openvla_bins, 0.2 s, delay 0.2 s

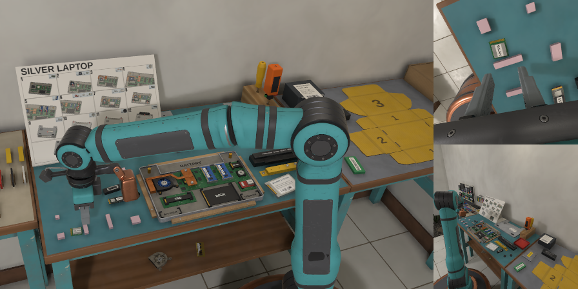R -346 182 1228, -10 78 62, -28 -62 74, 35. Camera 994, 11 -78 -62

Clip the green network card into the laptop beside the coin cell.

129 128 128 128 128 128 81
